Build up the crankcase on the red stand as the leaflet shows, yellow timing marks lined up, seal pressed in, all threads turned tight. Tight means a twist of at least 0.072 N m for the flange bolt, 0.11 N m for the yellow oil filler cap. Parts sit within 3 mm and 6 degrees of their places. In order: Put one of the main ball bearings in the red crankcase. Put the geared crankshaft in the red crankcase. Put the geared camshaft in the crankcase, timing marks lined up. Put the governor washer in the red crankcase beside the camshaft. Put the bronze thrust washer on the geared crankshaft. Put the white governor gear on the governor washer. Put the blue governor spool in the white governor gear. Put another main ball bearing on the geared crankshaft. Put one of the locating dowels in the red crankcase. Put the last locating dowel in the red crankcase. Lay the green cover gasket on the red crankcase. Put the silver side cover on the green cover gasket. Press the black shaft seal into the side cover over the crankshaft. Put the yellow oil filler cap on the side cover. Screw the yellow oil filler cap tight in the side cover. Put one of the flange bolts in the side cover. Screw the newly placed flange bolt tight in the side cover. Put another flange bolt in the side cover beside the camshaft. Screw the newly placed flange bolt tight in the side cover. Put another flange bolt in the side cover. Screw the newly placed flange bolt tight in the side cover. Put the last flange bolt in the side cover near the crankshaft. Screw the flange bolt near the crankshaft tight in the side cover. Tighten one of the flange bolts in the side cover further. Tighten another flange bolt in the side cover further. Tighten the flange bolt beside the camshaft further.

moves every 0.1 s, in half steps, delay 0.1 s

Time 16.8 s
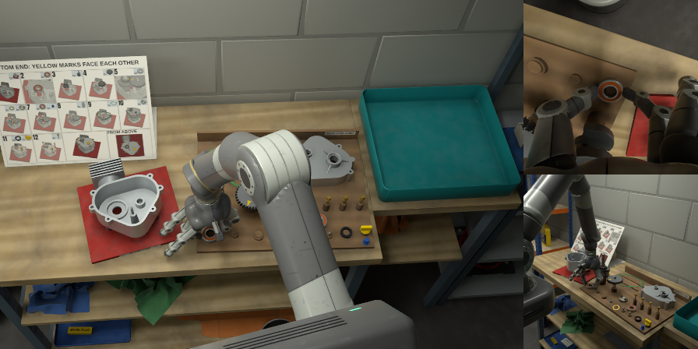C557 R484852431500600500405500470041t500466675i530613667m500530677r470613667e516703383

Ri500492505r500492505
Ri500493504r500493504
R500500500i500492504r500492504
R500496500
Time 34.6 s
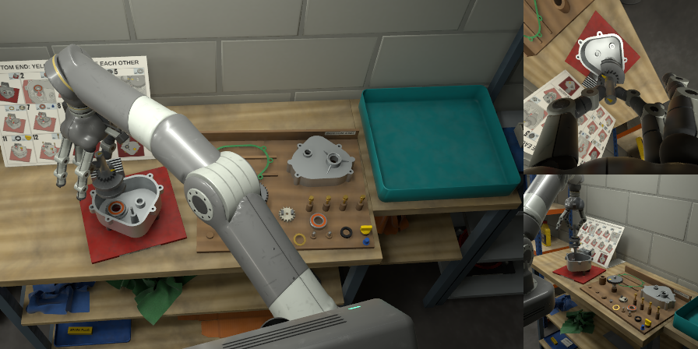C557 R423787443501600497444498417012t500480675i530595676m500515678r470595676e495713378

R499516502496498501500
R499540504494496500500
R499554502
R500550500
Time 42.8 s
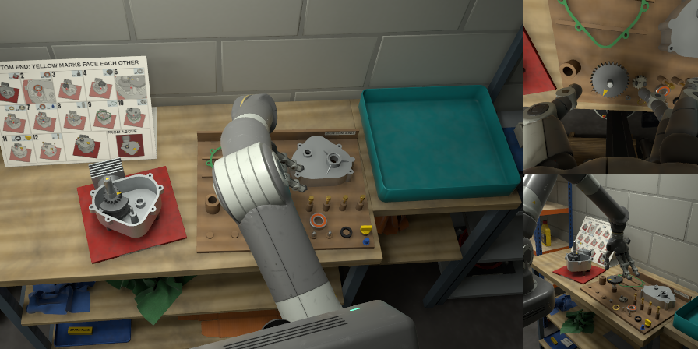C557 R511827452502600500600498510100t500437676i530623659m500561678r470622659e506699373

R501498498500500500500
hold
hold
hold
R500500500
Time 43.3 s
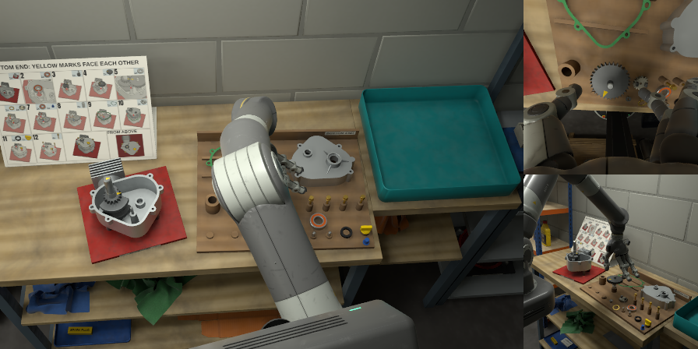C557 R511827452502600500599498510100t500437676i530623659m500561678r470622659e506699373

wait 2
R499514502500502500500
R501528502
R501534502500502500500
R502530501
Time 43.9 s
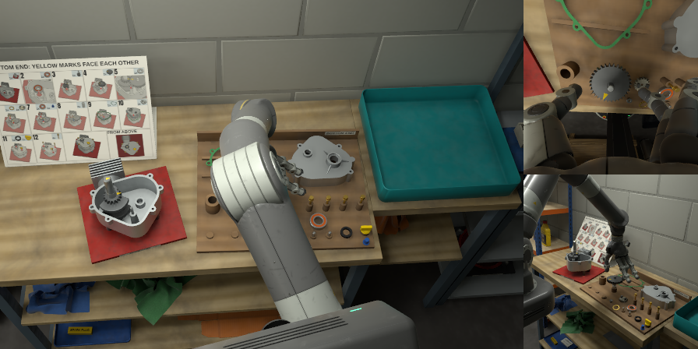C557 R511831452502600500600498509100t500437676i530623659m500561678r470622659e505701375

R501526498
R501522498
R500514500
hold
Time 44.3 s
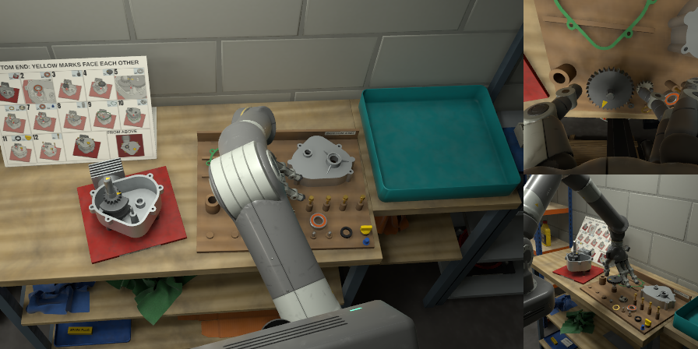C557 R511837452502600500600498508100t500437676i530623659m500561678r470622659e505704377

hold
hold
Rt500505500i500502498m500496500r500503498
Rt500513500m500488500
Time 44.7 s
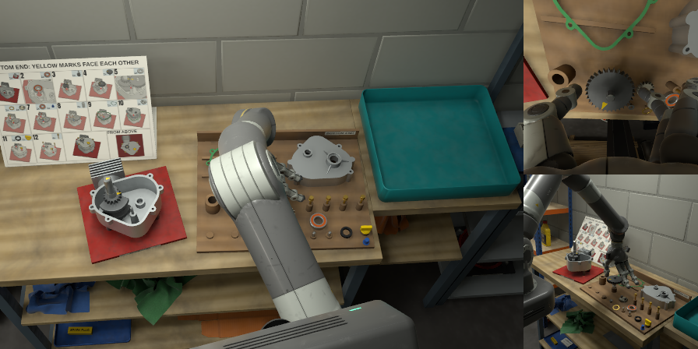C557 R511837452502600500600498508099t500438676i530623659m500560678r470623659e505704377

hold
Rm500495500
Rt500494500
Rt500503500i500501499m500484498r500497503
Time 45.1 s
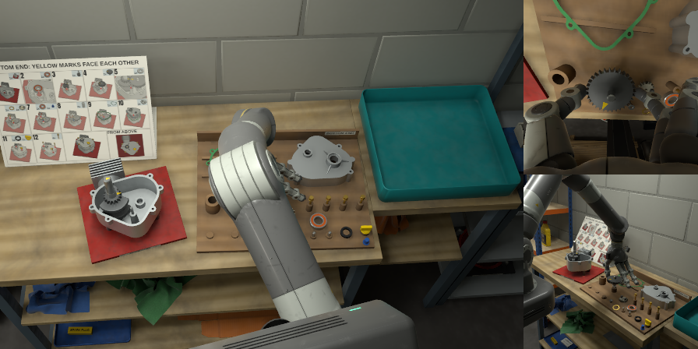C557 R511837452502600500600498508084t500445676i530622659m500553678r470624657e505704377

Rt500514499i500497502m500470495r500493506
Rt500523498i500493505m500463492r500493506
Rt500524498i500493506r500492506
Rt500529496i500495503m500462491r500492506
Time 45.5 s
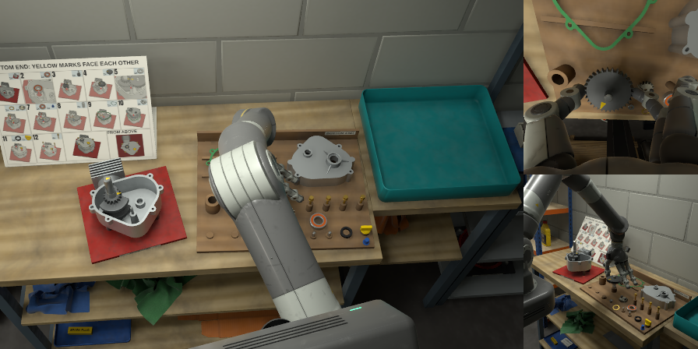C557 R511837452502600500600498508080t500444676i530612668m500547678r470617663e505704377

Rt500528496i500498502r500492506
Ri500496502r500492505
Rt500526496i500493504r500492505
Ri500493504r500492505
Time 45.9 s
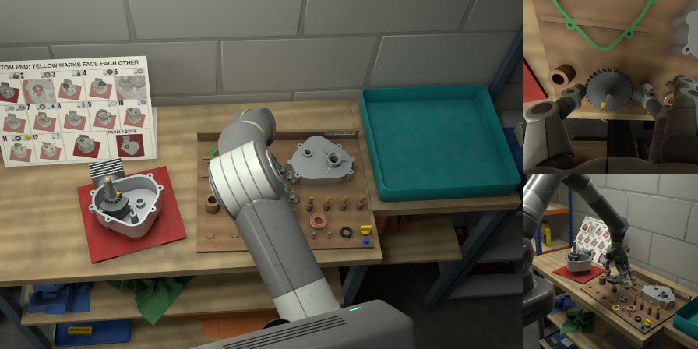C557 R511837452502600500600498508079t500445676i530607671m500548678r470607670e505704377

R500498500t500525497i500493504m500462491r500492505
R500494500
R500488500i500496502m500463491r500497501
R500480500
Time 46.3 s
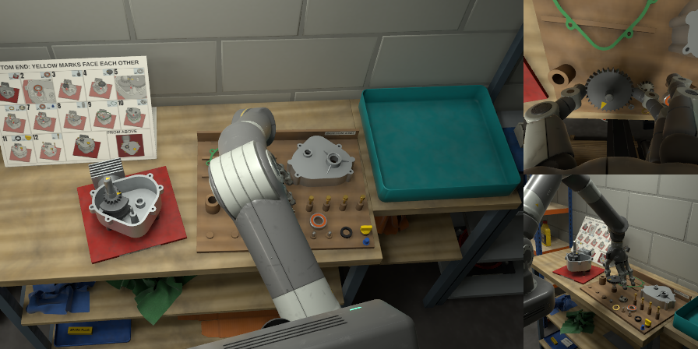C557 R511837452502600500600498508079t500445676i530600674m500548678r470599675e505703377

R500474500
R500470500t500524497i500497501r500497501
R500468500
R500478500
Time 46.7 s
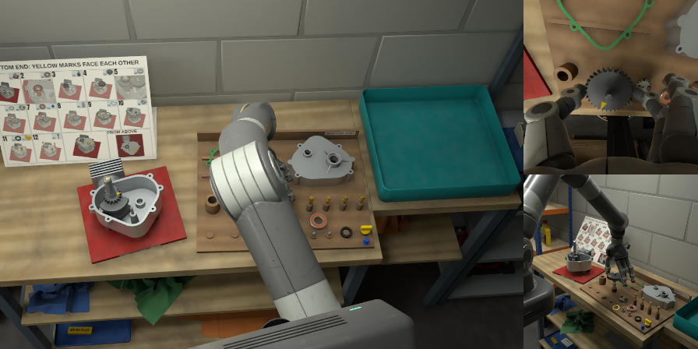C557 R511831452502600500600498508079t500445676i530596676m500548678r470597675e506700374

R502490501i500498501r500498501
R502496501
hold
R500492500t500527496m500461490
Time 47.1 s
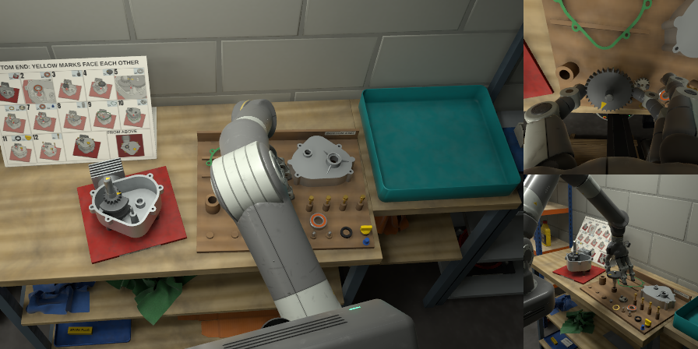C557 R511830452502600500600498508079t500445676i530595677m500548678r470595676e506700374

R500474500
R500452500
R497426497500502500500
R486410496500504500500
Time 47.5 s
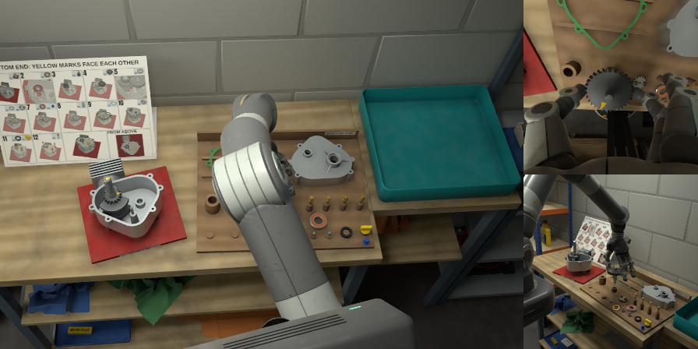C557 R511821452502600500600498508079t500445676i530594677m500548678r470595676e507696370

R459408497500514500500
R428418497500526500500
R400446496500536500500
R382476493499542502500
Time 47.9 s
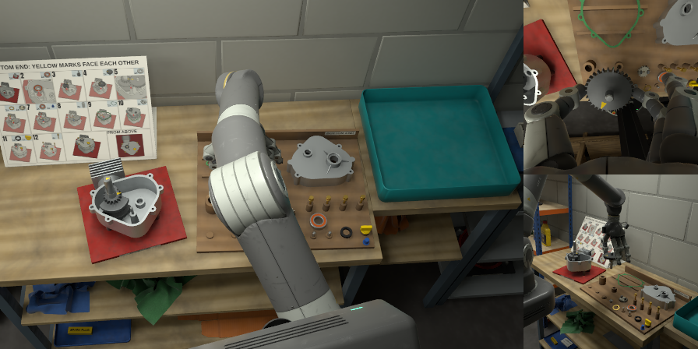C557 R497804451501600501599499489079t500445676i530594677m500548678r470595676e503692362

R375492493499546502500
R377496494500546500500
R378498492500544500500
R380498492499544502500
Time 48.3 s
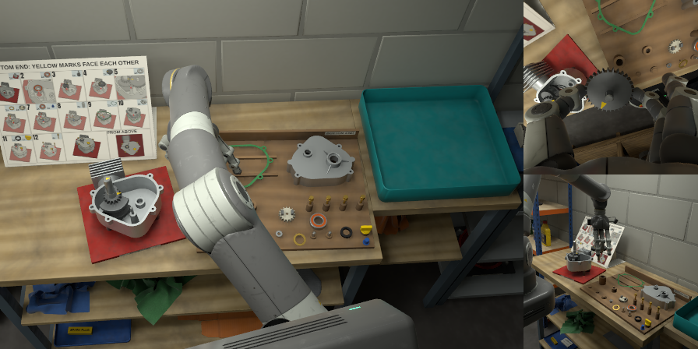C557 R469804449501600500589499455079t500445676i530594677m500548678r470595676e490701359

R382496493499544502500
R386496494501542502500
R398498493501536502500
R419502494501528502500
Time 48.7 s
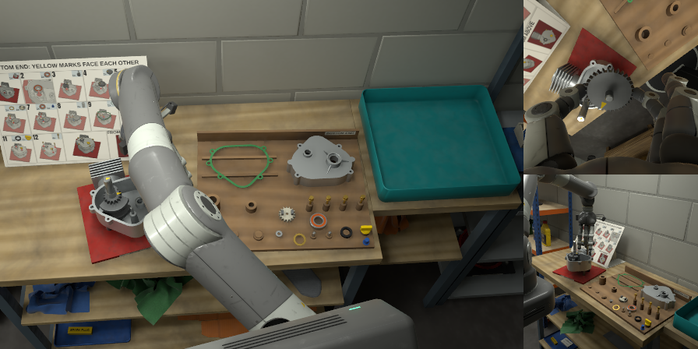C557 R444804448501600499571499429079t500445676i530594677m500548678r470595676e479712359

R455514498501516502500
R485524500501506502500
R502516501
hold
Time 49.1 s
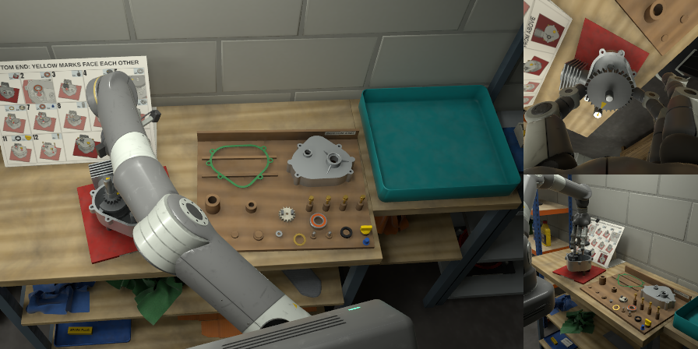C557 R438808447500600500565500424079t500445676i530594677m500548678r470595676e476717359

R502494501500500500500
hold
hold
hold
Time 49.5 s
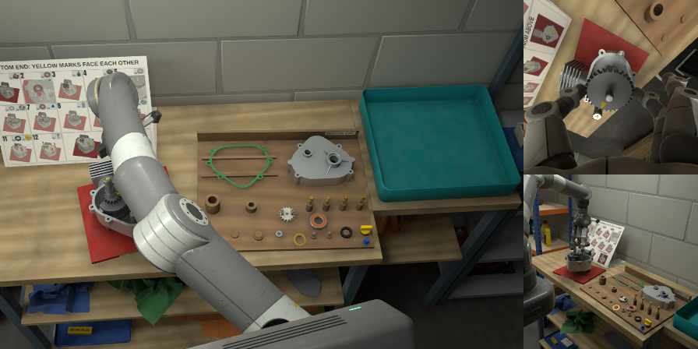C557 R438808448500600499565499424079t500445676i530594677m500548678r470595676e477717360

hold
hold
R501520498
R501542496
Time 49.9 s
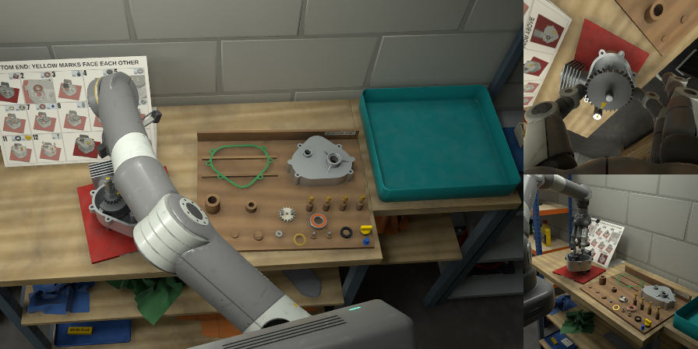C557 R438810448500600500565500424079t500445676i530594677m500548678r470595676e476718360

R501556496
R502554499
R502542501
R502526501
